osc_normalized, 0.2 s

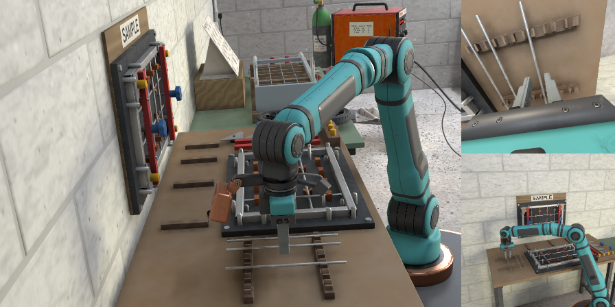R 444 682 72, 0 0 -100, -9 100 0, 26. Camera 380 1728 663, 14 -93 -34, -99 -12 -8

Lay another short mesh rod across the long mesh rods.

[-0.006, 0.004, -0.097, 0.000, 0.000, 0.000, 0.53]
